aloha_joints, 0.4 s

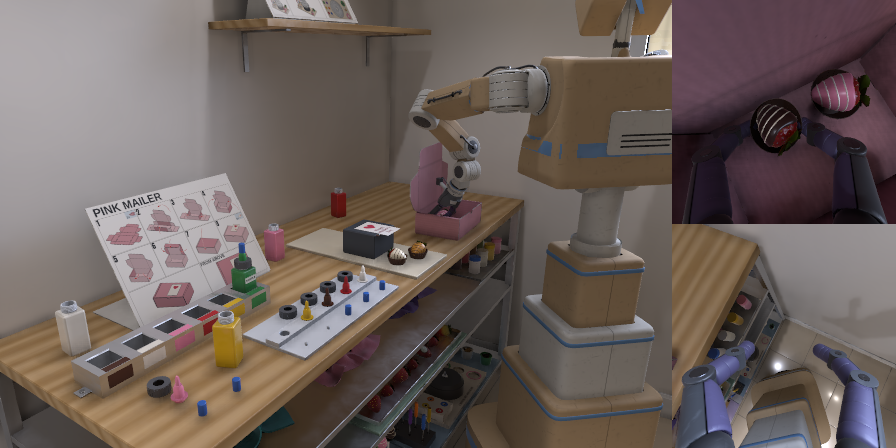R joints 101 15 -120 121 -71 -33 -55, 411 -176 155, 50 -3 -87, -30 -94 -14, 67, tips 0 -42 146, 0 41 147. L joints 80 28 -125 97 -52 -45 -87, 436 301 22, 47 21 -86, 43 -91 1, 44, tips 0 22 146, 0 -38 147. Torso joints 574. Base. Camera -1223 875 578, 94 -12 -31, -14 -99 -1
[1.394, 0.497, -2.186, 1.700, -0.902, -0.788, -1.524, 0.35, 0.000, 0.022, 0.146, 0.000, -0.038, 0.147, 1.762, 0.257, -2.091, 2.103, -1.237, -0.581, -0.958, 0.53, 0.000, -0.042, 0.146, 0.000, 0.041, 0.147, 0.574, 0.000, 0.000, 0.000]

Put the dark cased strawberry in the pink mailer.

[1.384, 0.496, -2.192, 1.687, -0.878, -0.789, -1.541, 0.39, 0.000, 0.026, 0.146, 0.000, -0.041, 0.146, 1.761, 0.257, -2.090, 2.101, -1.237, -0.580, -0.961, 0.53, 0.000, -0.043, 0.145, 0.000, 0.042, 0.147, 0.574, 0.000, 0.000, 0.000]
